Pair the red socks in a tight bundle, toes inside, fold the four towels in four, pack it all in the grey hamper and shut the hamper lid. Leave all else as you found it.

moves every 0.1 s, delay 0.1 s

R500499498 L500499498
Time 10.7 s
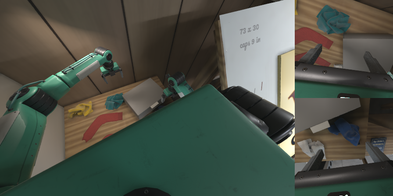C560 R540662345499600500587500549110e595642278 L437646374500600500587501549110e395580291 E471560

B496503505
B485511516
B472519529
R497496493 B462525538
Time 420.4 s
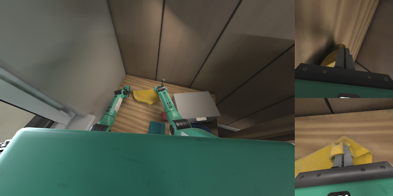C558 R529707411501576565599507490003e545637288 L456711407525568568516427567002e432644282 E503558

hold
R501498499500501500500
R501498498
hold
hold
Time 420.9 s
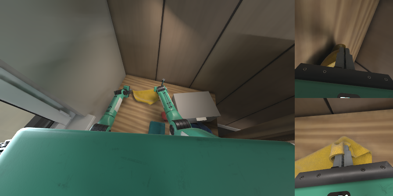C558 R529706411502576564599506490003e545637288 L456711407525568568516427567002e432644282 E503558

R500499499
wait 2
R501499499500500500513
hold
R501498499
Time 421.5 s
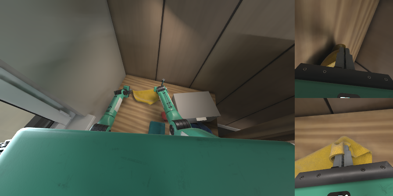C558 R529707411502576564599506490008e545637288 L456711407525568568516427567002e432644282 E503558

hold
R500498498500500500517
hold
R500497498500501501503
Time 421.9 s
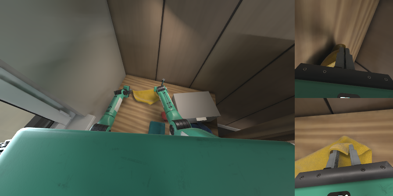C558 R529706411502577564599506490033e545637288 L456711407525568568516427567002e432644282 E503558

R500491496498505502500
R501484493496509504503e500500499
R500476488495512504500e505503496
R501474483494513504500e505505493
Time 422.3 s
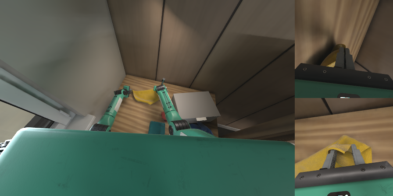C558 R529703410504578562598509483039e544637286 L456712407525568568516427567002e432644282 E503558

R500479482494513505500e501503495
R501487484494513506500e501501500
R503496486493514505500e499498503
R504500488493515505500e500497506 L501499499500500500500
